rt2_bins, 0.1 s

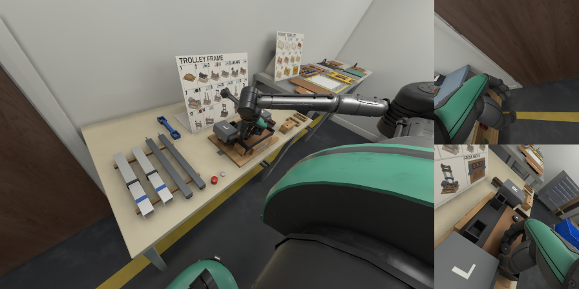R 393 -493 825, 1 -1 -100, 4 -100 1, 26, tips 16 28 123, 24 68 125, 6 69 125, -10 41 58, -22 41 52. L 392 497 929, 0 0 -100, -90 -44 0, 31, tips 15 -24 125, 24 -70 125, 6 -70 125, -10 -40 66, -21 -39 60. Base. Head -42 34. Camera 170 -60 1199, 46 -55 -69, -65 -74 16

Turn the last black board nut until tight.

0 128 128 128 127 129 171 174 128 128 128 128 128 128 128 128 128 128 128 128 128 128 128 128 128 128 128 128 128 173 128 128 128 128 128 128 128 128 128 128 128 128 128 128 128 128 128 128 128 128
